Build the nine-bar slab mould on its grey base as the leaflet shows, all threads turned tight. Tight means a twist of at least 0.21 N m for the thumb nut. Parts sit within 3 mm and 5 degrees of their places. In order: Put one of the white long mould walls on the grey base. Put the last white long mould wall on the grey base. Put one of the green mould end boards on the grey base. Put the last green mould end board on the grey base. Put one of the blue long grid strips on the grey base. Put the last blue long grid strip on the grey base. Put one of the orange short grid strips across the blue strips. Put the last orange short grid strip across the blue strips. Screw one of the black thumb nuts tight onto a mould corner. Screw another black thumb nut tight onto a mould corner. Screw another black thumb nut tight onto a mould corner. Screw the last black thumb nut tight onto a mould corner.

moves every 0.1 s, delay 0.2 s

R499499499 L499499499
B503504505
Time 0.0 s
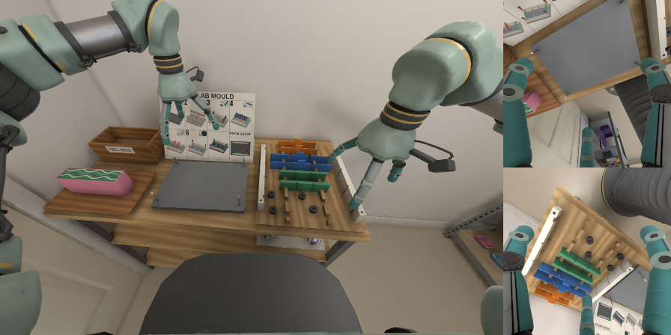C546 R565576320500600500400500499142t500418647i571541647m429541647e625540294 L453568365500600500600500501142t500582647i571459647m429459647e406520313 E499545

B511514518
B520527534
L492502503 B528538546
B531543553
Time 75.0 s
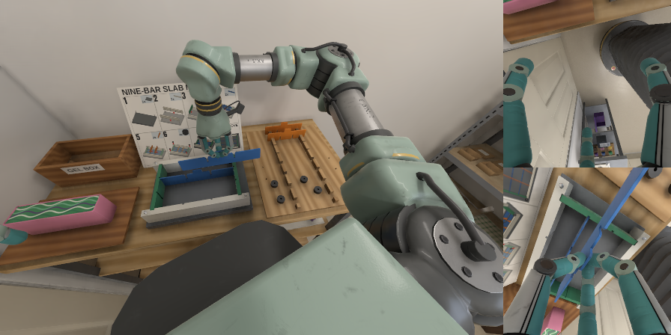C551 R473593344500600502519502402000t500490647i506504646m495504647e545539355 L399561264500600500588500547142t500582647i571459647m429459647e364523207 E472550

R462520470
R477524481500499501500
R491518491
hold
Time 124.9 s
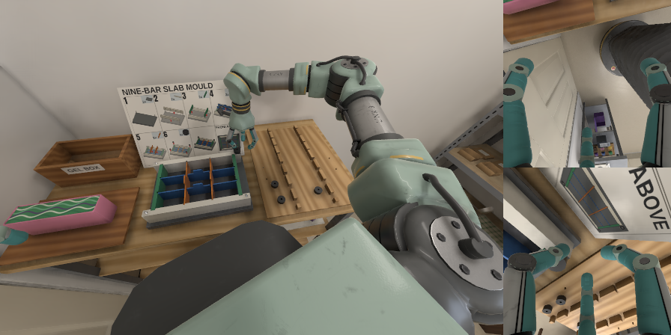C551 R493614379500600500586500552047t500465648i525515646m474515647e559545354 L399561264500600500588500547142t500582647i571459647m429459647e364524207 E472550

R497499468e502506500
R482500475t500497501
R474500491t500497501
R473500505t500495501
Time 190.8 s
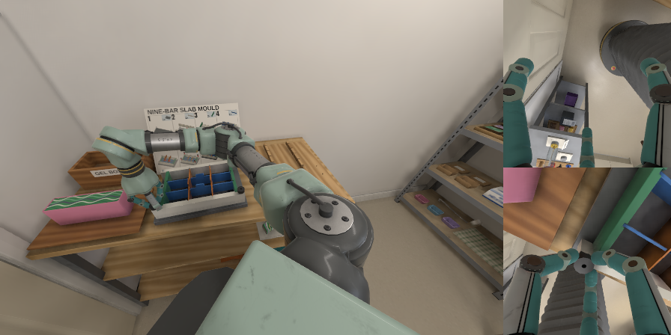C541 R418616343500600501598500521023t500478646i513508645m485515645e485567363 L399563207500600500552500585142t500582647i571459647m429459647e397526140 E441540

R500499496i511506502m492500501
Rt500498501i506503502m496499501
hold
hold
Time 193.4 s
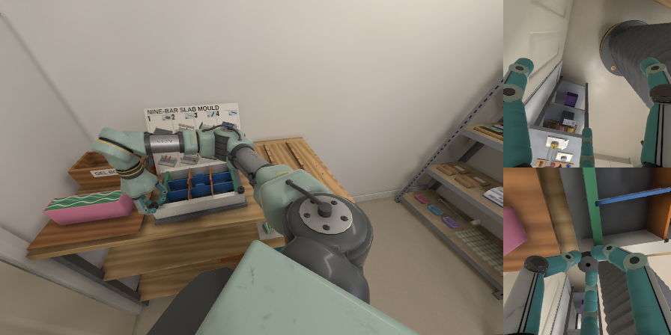C541 R418616341500600500591500458021t500483645i519504645m488514645e484569362 L399563207500600500552500585142t500582647i571459647m429459647e397526140 E441540

Rt500501500i500499500m501500500
R501497499t500499500i502500500m499501500
R501497499t500498500i502501500m498501500
R505491500t500497500i502503500m496501500
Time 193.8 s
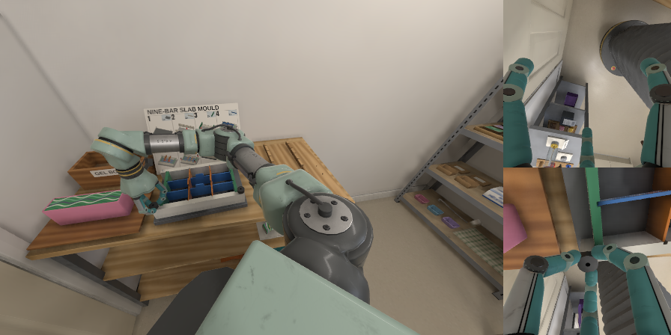C541 R418616341500600500591500459023t500482646i521503646m488515645e484569362 L399563207500600500552500585142t500582647i571459647m429459647e397526140 E441540

R512482502t500491500i505507500m491502500
R527477506t500485500i509511500m487503501
R545478510500499500500t500486499i507509500m488501501
R561485514t500493500i504506501
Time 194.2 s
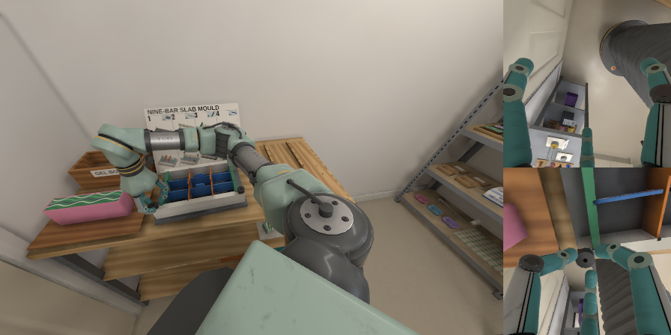C541 R420613341500600500591500458035t500475646i525508646m482517645e485567363 L399563207500600500552500585142t500582647i571459647m429459647e397526140 E441540

R570491516t500499501i501503501m496500501
R574495517500499500500t500502501
R574497516500498500500e571501513
R574497516i499501500m499500500
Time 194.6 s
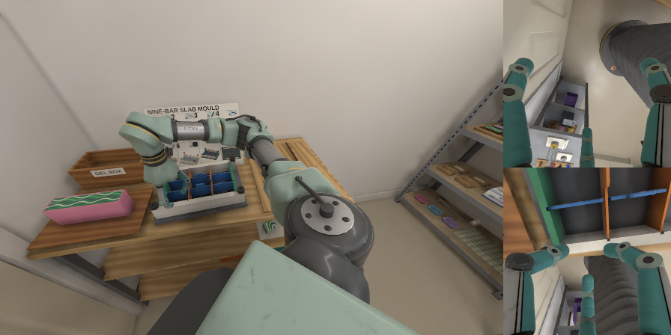C541 R438608346499600500591501459052t500465647i530516647m472517646e500564369 L399563207500600500552500585142t500582647i571459647m429459647e397526140 E441540

R574497515499497499500
R574498516500497499500
R573498516500496499500
R573499516500495499500
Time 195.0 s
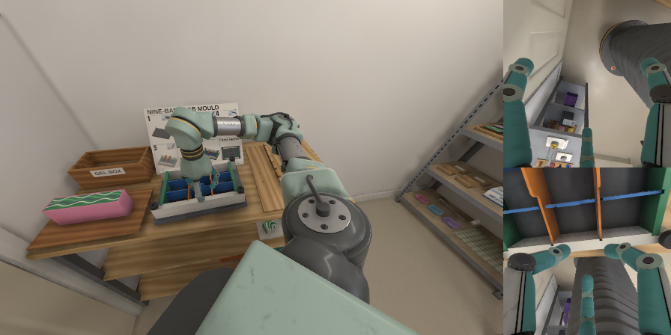C541 R462607351499600500592501461052t500466647i530517647m471517647e525564373 L399563207500600500552500585142t500582647i571459647m429459647e397526140 E441540

R573498516500495499500
R574499516500494500500
R574499516500494500500
R573500515500493500500
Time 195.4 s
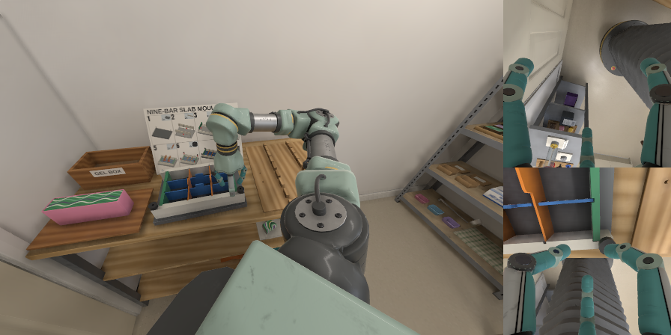C541 R483607356500600500594500466052t500466647i529517647m471517647e551559369 L399563207500600500552500585142t500582647i571459647m429459647e397526140 E441540

R573500515500493499500
R573500515500492499500
R573500516500492499500
R573500516500492500500e548476448
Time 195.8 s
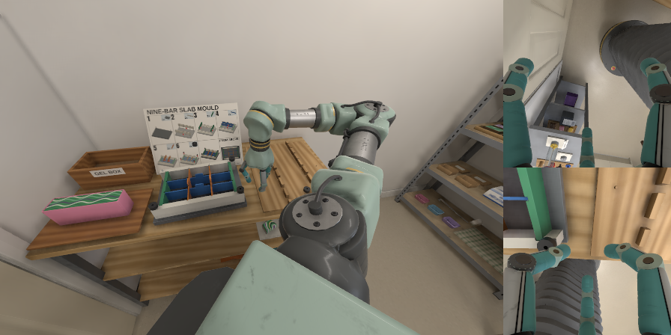C541 R509608362500600500597500474052t500466647i529517647m471517647e577549357 L399563207500600500552500585142t500582647i571459647m429459647e396526140 E441540

R573500516500493500500
R573501516500493500500
R573502516500492500500
R568511515500493500500
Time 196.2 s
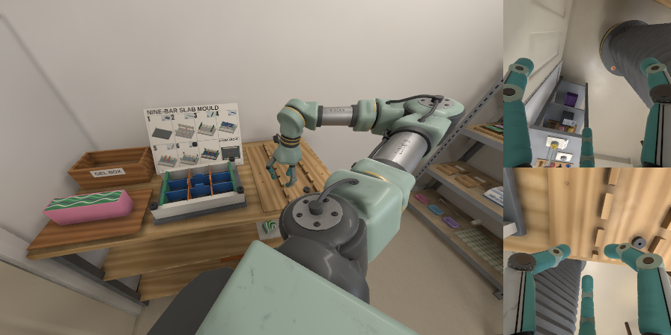C541 R533608368500600500598500482052t500466647i529517647m471517647e594540339 L398563207500600500552500585142t500582647i571459647m429459647e396526140 E441540

R559525513500494500500e516501474
R544536509501495499500e510509486
R526539505e505514497
R512530501
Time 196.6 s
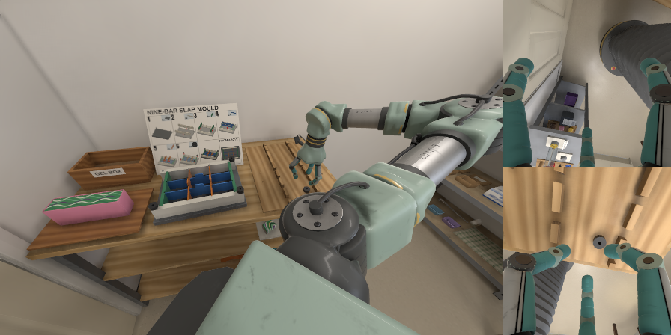C541 R552612373499600499599500489052t500466647i529517647m471517647e602536326 L398563207500600500552500585142t500582647i571459647m429459647e396526141 E441540

R504517500
R501507499500500500500
hold
hold
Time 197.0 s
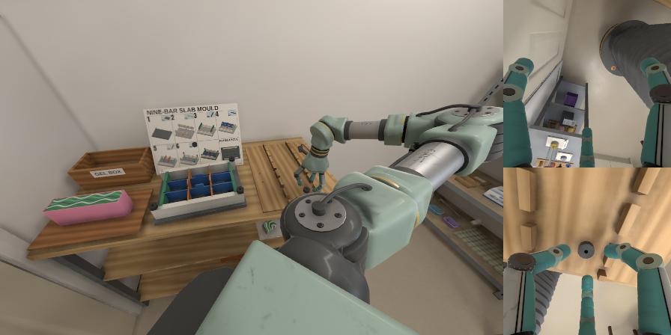C541 R559623374500600500600500492052t500466647i529517647m471517647e603540325 L398563207500600500552500585142t500582647i571459647m429459647e396526140 E441540

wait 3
R500498499
hold
R500498498
hold
hold
R500499499
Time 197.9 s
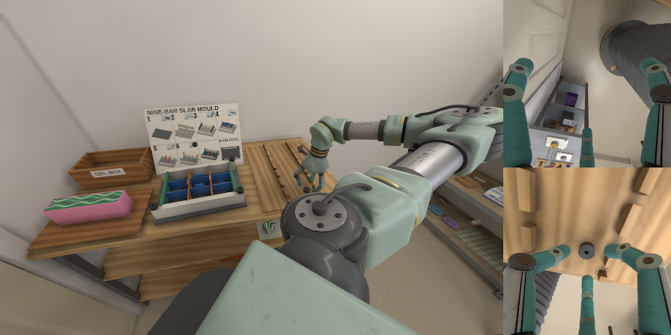C541 R559624374500600500600500492052t500466647i529517647m471517647e603540325 L398563207500600500552500585142t500582647i571459647m429459647e396526140 E441540

hold
R500500499t500505500i496497500m503497500
R500504499t500504499i495497499m504497499
R500510499t500511497i487492496m513492496
R500515500t500503499i497498499m503499499
R500518500t500509497i489494496m510494496
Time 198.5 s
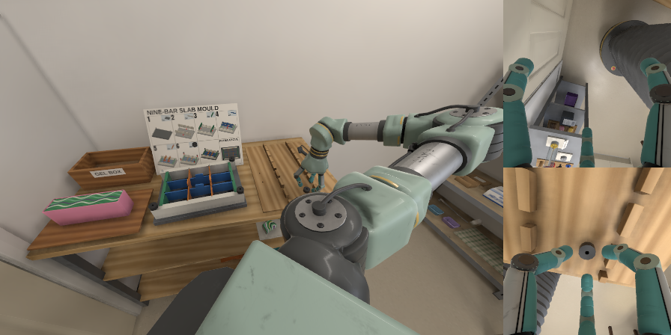C541 R559624374500600500600500492044t500470646i526515646m474515646e603540326 L398563207500600500552500585142t500582647i571459647m429459647e396526140 E441540

R501516500t500496502i505503502m496502502
R501512499i505503502
hold
Rm497502501
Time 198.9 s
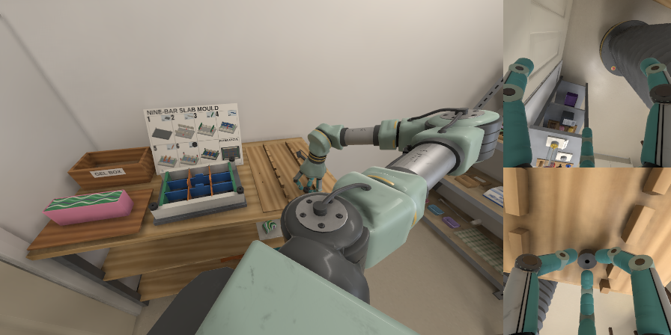C541 R558630374500600499600500492028t500477644i518511644m481511644e603542327 L398563207500600500552500585142t500582647i571459647m429459647e396526140 E441540

R500499499
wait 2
R500499499t500509500i493496500m507496500
R500500499t500512500i490494500m510494500
Rt500512500i490494500m510494500
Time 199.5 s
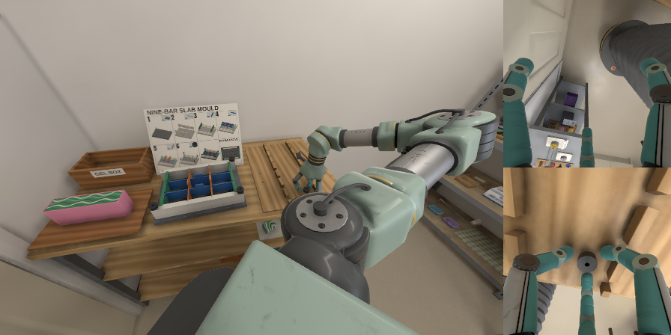C541 R559631374500600500600500492042t500471647i525514646m475514646e603543328 L398563207500600500552500585142t500582647i571459647m429459647e396526140 E441540

R501500499t500503499i497498499m503498499
Rt500506497i492496496m507496496
R501499499t500510494i486492492m513492492
Rt500512494i484491492m516491492
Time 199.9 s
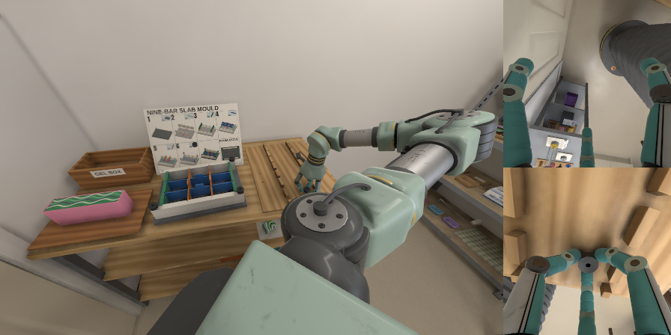C541 R558632374500600500600500492024t500481647i518510647m482510647e602543328 L398563207500600500552500585142t500582647i571459647m429459647e396526140 E441540

R500497499i485491492
Rm515493493
R500494499
R501485499e502499496
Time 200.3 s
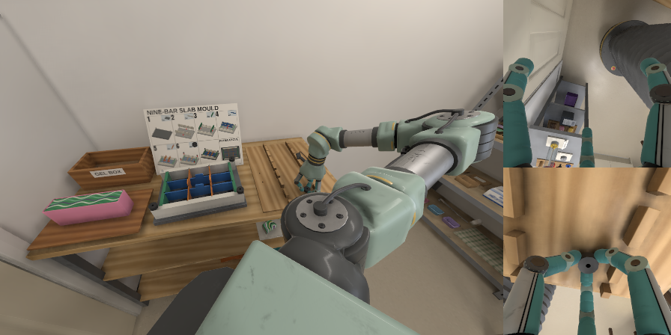C541 R559632374500600500600500492021t500483646i517510646m483509646e602543328 L398563207500600500552500585142t500582647i571459647m429459647e396526140 E441540

R500472499
R497456499
R490445500501499500500
R475446501500497500500
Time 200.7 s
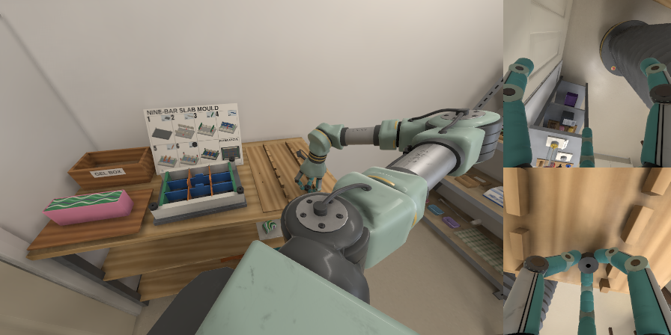C541 R559628374500600500600500492021t500483646i517510646m484509646e603542327 L398563207500600500552500585142t500582647i571459647m429459647e396526140 E441540

R458455502500495500500e485490521
R443471504500494500500e477501536
R435484505500493500500e470510545
R431494506500493500500
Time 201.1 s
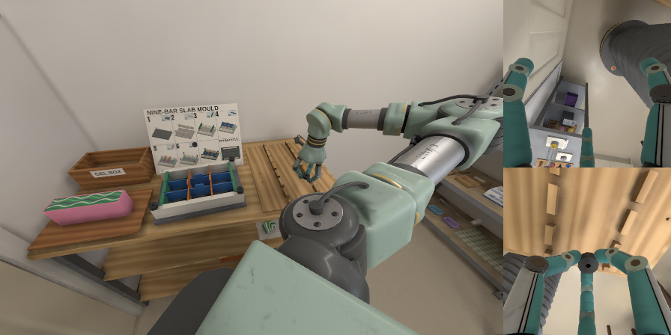C541 R552612375500600500600500494021t500483646i517510646m484509646e601536328 L398563207500600500552500585142t500582647i571459647m429459647e396526141 E441540

R430498506500492501500
R430499505500492501500
R430498505500493501500
R430498505500493500500
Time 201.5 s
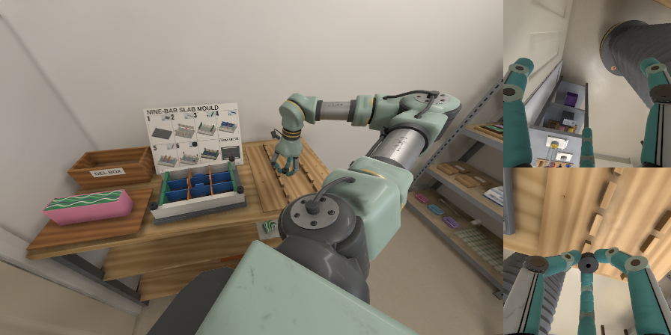C541 R530607377500600500600500503021t500483646i517510646m484509646e591539343 L398563207500600500552500585142t500582647i571459647m429459647e396526140 E441540

R429499505500493500500
R429499505500492500500
R429499505500492501500e433538536
R430499505500492501500e429534529
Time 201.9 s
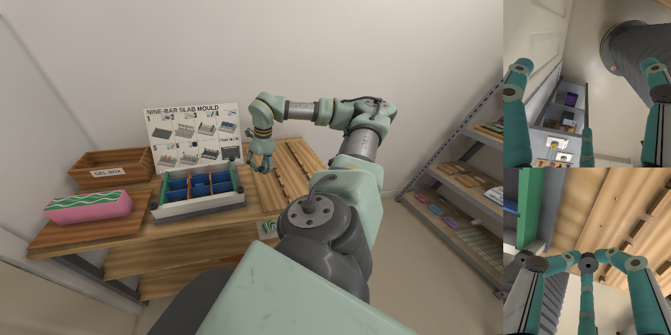C541 R507607379500600500599500511021t500483646i517510646m484509646e574548358 L398563207500600500552500585142t500582647i571459647m429459647e396526140 E441540

R430498505501493501500
R430498505501493500500
R430498505501493500500
R429498505501492500500
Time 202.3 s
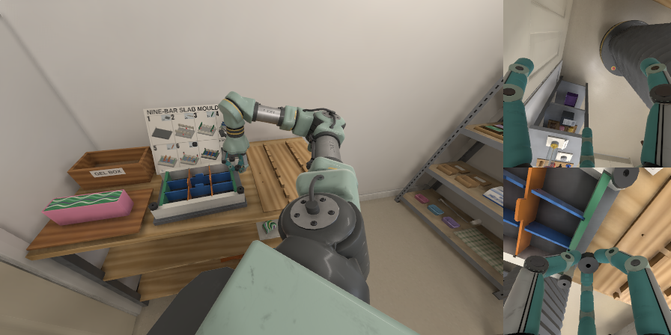C541 R484608381500600499598500520021t500483646i517510646m484509646e552560369 L399563207500600500552500585142t500582647i571459647m429459647e396526140 E441540

R429498506501492500500
R430498506501492500500e426495501
R430498506501492500500e428492496
R431498505501492501500
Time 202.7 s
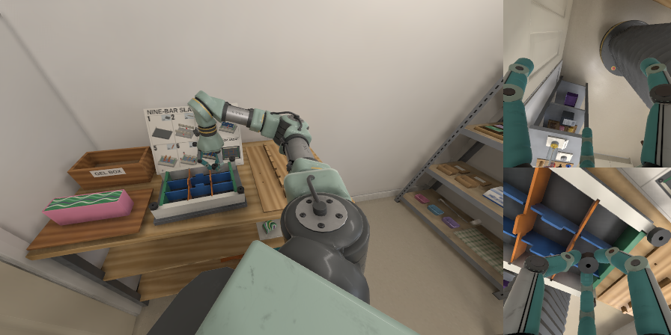C541 R461608383500600500596500528021t500483646i517510646m484509646e529564372 L399563207500600500552500585142t500582647i571459647m429459647e397526140 E441540

R430498505500493501500
R431498505500493501500
R431499505500493501500
R438500505501493501500
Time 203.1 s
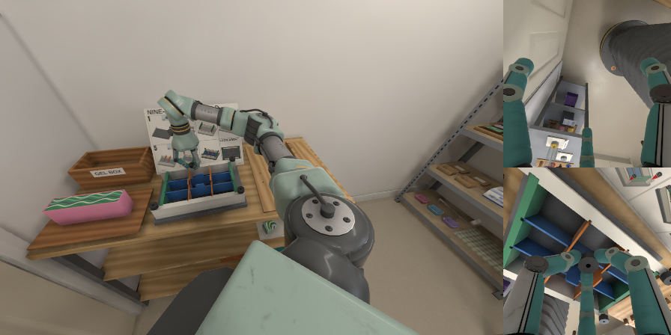C541 R438608386500600500593500536021t500483646i517510646m484509646e505562371 L399563207500600500552500585142t500582647i571459647m429459647e397526140 E441540

R445502505501494501500
R454504504501495500500
R465510503501496500500
R476513501501497500500
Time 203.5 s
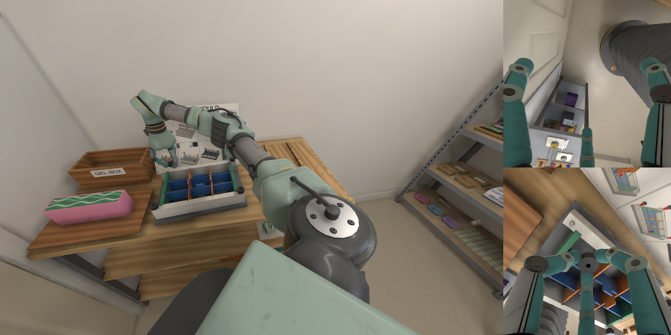C541 R416608388500600499590500543021t500483646i517510646m484509646e482558362 L399563207500600500552500585142t500582647i571459647m429459647e397526140 E441540

R488511500
Ri484491491m515494492
hold
hold
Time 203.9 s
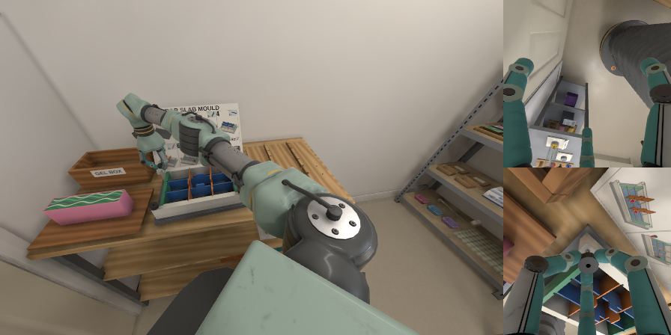C541 R406612389501600499588500547021t500483646i517510646m484509646e466556351 L399563207500600500552500585142t500582647i571459647m429459647e397526140 E441540

R503499499
hold
hold
R503499497
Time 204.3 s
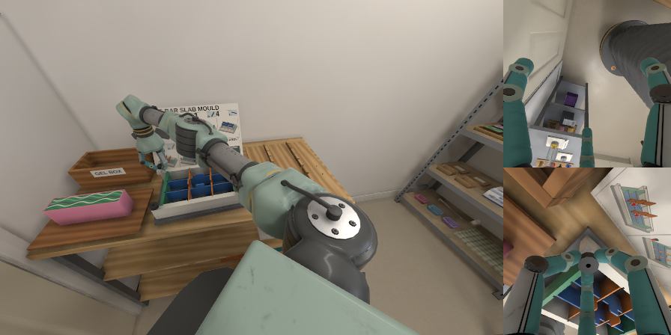C541 R405613389500600500588500547021t500483646i517509646m484509645e465556350 L399563207500600500552500585142t500582647i571459647m429459647e397526140 E441540

R504499497
R504500497500500501500
hold
R503500498
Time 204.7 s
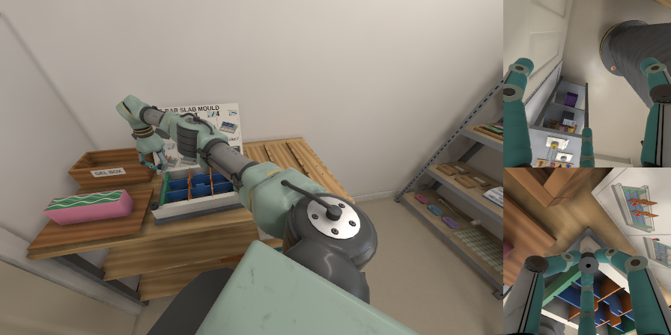C541 R406613389500600500588500547021t500483646i517509646m484509645e465557351 L399563207500600500552500585142t500582647i571459647m429459647e397526140 E441540

R502501498
R502503498
R502505498
R502506499
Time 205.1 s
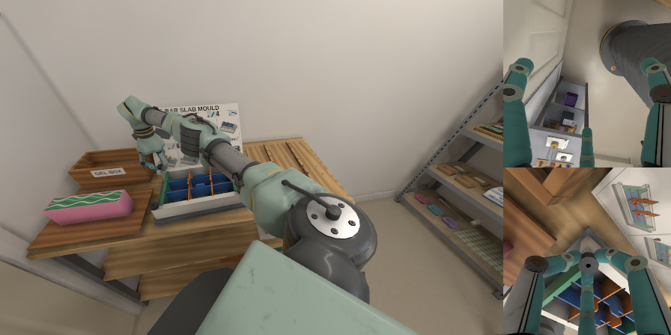C541 R406613389500600500588500547021t500483646i517509646m484509645e467557352 L399563207500600500552500585142t500582647i571459647m429459647e397526140 E441540

R502505499500501500500
R503504499500506500500
R503503499500513500500
R503503499500527500500m514494493
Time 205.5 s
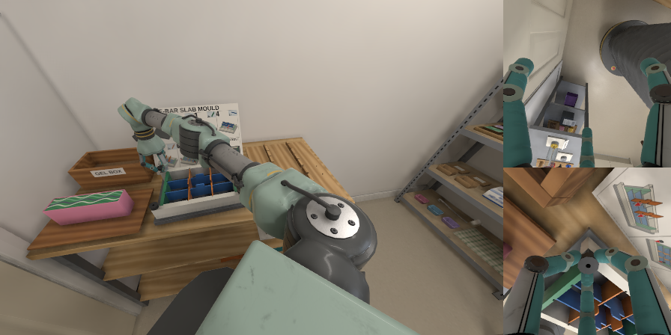C541 R405615389499600500588501547021t500483646i517509646m484509645e466558352 L399563207500600500552500585142t500582647i571459647m429459647e397526140 E441540

R502503500500541500500i483492491m513493494
R503503500500551500500
R503503500500555500500
R503503500500557500500
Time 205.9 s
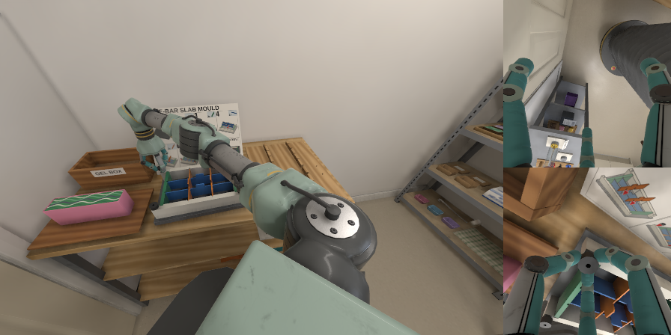C541 R405615389499600500597501524021t500483646i517509646m485510645e466558352 L399563207500600500552500585142t500582647i571459647m429459647e397526140 E441540

R503503500500557500500
R503503500499557499500e493496493
R503503499499554500500
R504503499499540500500
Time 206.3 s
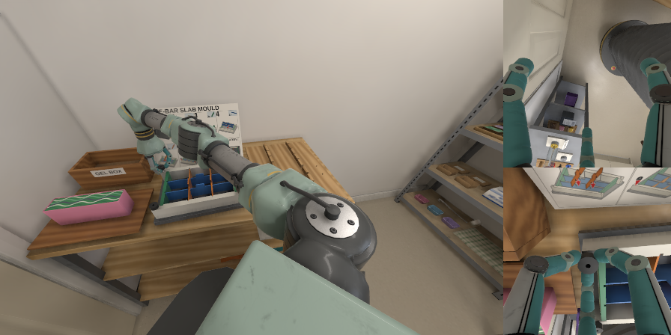C541 R405615389500600501590501456021t500482646i517509645m484509645e465559351 L399563207500600500552500585142t500582647i571459647m429459647e397526140 E441540

R504502500500524500500
hold
hold
hold
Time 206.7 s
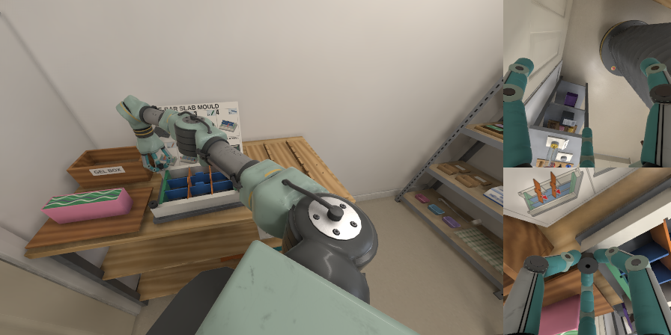C541 R405613389500600500566501425021t500482646i517509645m484509645e465555351 L399561207500600500552500585142t500582647i571459647m429459647e397525141 E441540

hold
R503500499
R503497499
R503496499
hold
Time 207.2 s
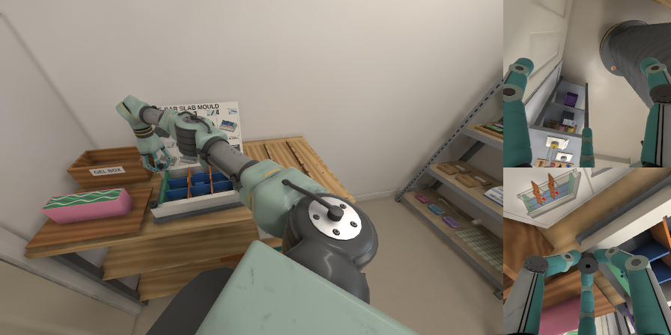C541 R405613389500600501564501423021t500482646i517509645m484509645e465555351 L399561207500600500552500585142t500582647i571459647m429459647e397525141 E441540

hold
hold
hold
hold
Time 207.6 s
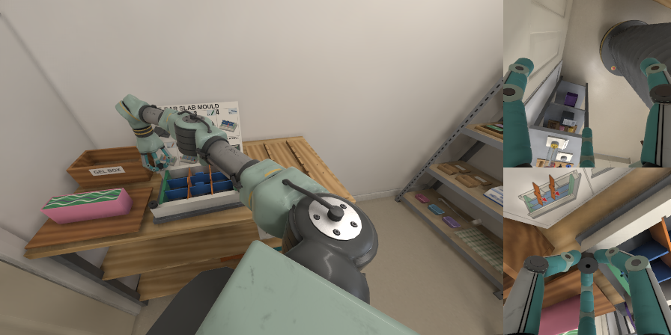C541 R405612389500600500563500423021t500482646i517509645m484509646e465555351 L399561207500600500552500585142t500582647i571459647m429459647e397525140 E441540

hold
R503499499500493500500
R503499498500484500500
R503498498500473500500
R503498498500466500500
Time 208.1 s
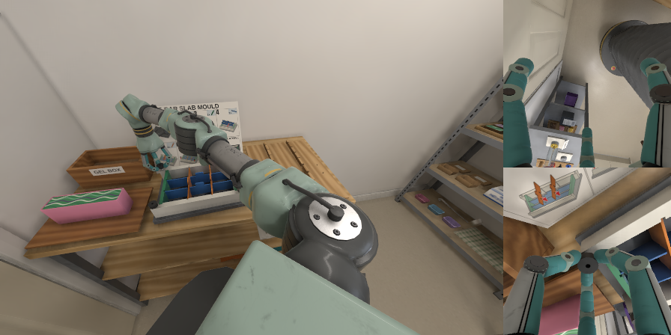C541 R405612389500600501566500425021t500482646i517509645m484509646e465555351 L399561207500600500552500585142t500582647i571459647m429459647e397525140 E441540

R503498498500461500500
R503498498500459500500
R503498498500458500500
R503498498500458500500
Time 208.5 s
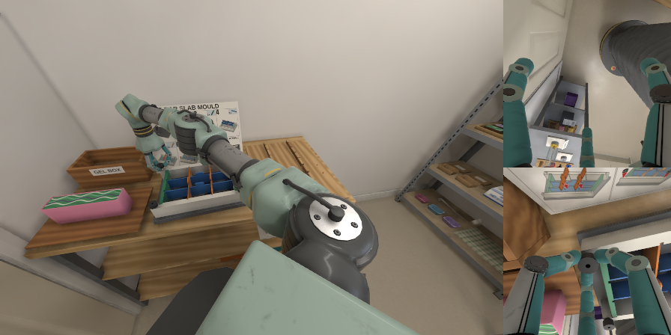C541 R405612389500600500589500455021t500482646i517509645m484509646e465554351 L399561207500600500552500585142t500582647i571459647m429459647e397525140 E441540

R503498498500459500500
R503497498500459500500
R503497498500459500500
R503498498500460500500
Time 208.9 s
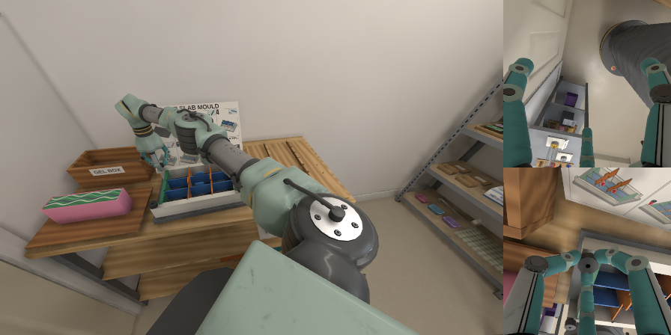C541 R405612389500600501600500495021t500482646i517509645m484509646e466553351 L399561207500600500552500585142t500582647i571459647m429459647e397525140 E441540

R503498498500466500500
R503498498499474500500
R503498498500484500500
hold
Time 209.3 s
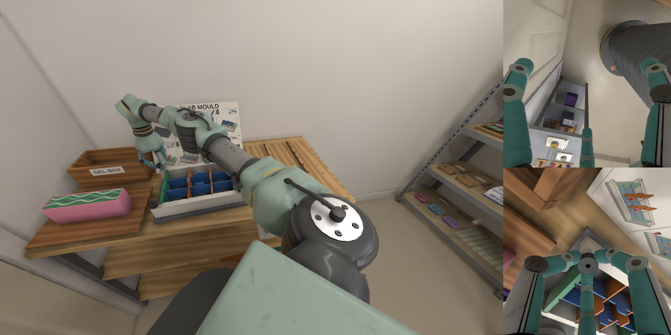C541 R406611389500600500591500542021t500482646i517509645m484509646e466553352 L399561207500600500552500585142t500582647i571459647m429459647e397525140 E441540

hold
hold
hold
hold
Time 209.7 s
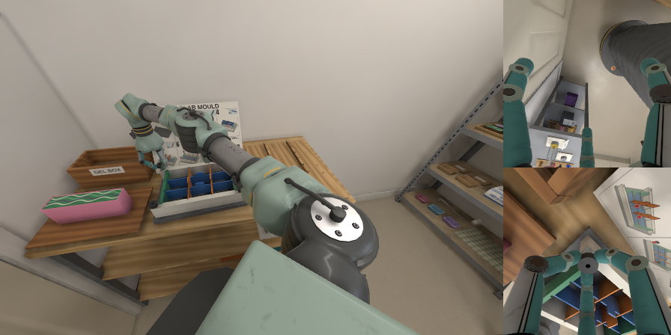C541 R406611389500600500586500551021t500482646i517509645m484509646e466552352 L399561207500600500552500585142t500582647i571459647m429459647e397525140 E441540

hold
R503500499
R503501499
R503502498
R502503498
R502504498
R502504499
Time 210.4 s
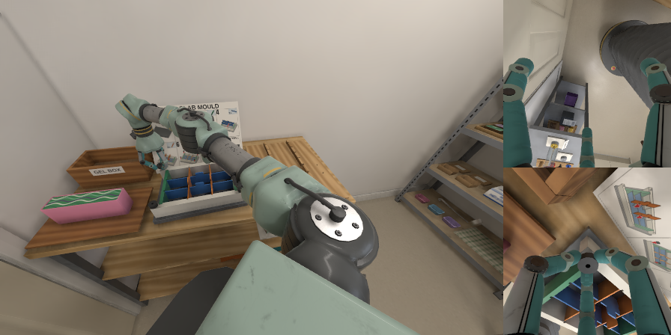C541 R406612389500600500586500551021t500482646i517509645m484509646e467553352 L399561207500600500552500585142t500582647i571459647m429459647e397525140 E441540

R503504498499501501500
R503503499500506501500
R503503499500513500500t501510496m515493493
R502500499500527500500
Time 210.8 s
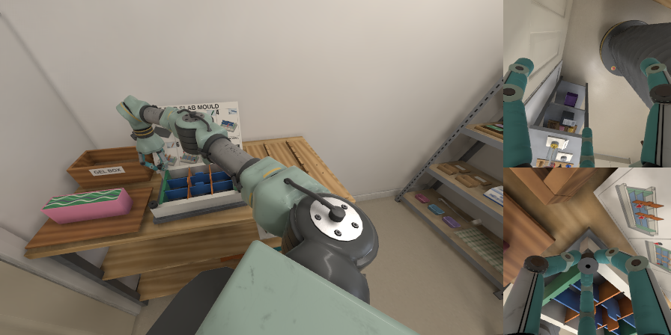C541 R406613389500600500587500550021t500483646i516510645m483509646e466554352 L399561207500600500552500585142t500582647i571459647m429459647e397525140 E441540

R501500499500541500500
R501500499500551500500
R502500500500555500500
R502500500500556500500
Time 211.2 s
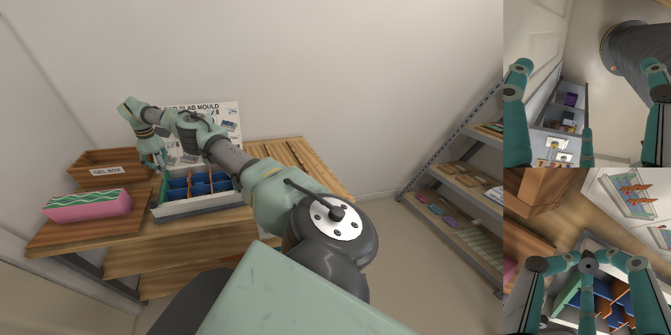C541 R406614389500600500598500520021t500483646i517510645m484510646e466554352 L399561207500600500552500585142t500582647i571459647m429459647e397525140 E441540

R502500500500556500500
R502500500500556500500
R502500499500553500500
R502500499501538500500
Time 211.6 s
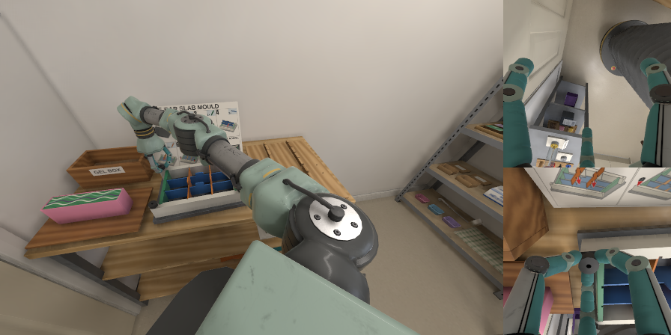C541 R405614389500600500594500466021t500483646i517510646m484510646e465554351 L399561207500600500552500585142t500582647i571459647m429459647e397525140 E441540

R502500499501521500500
hold
hold
hold
